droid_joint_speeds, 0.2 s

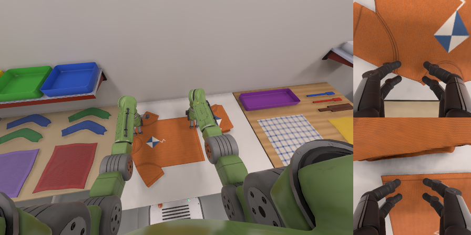R joints -2 2 64 23 145 108 -33, 562 -184 860, 0 0 -100, -100 0 0, 46, tips 18 -31 147, 18 31 147, -18 31 147, -18 -31 147. L joints -3 9 39 51 42 -122 45, 563 175 860, 0 0 -100, -100 0 0, 46, tips 18 31 147, 18 -31 147, -18 -31 147, -18 31 146. Torso joints 769. Base. Head -8 55. Camera 106 -10 1605, 57 -8 -82, -14 -99 0

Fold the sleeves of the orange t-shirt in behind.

[0.00, 0.08, -0.18, -0.01, 0.07, -0.14, 0.07, 0.63, 0.000, 0.000, 0.000, 0.000, 0.000, 0.000, 0.000, 0.000, 0.000, 0.000, 0.000, 0.000, 0.01, 0.06, -0.13, -0.04, -0.09, 0.19, -0.12, 0.64, 0.000, 0.000, 0.000, 0.000, 0.000, 0.000, 0.000, 0.000, 0.000, 0.000, 0.000, 0.000, 0.000, 0.000, 0.000, 0.00, 0.00, 0.00]
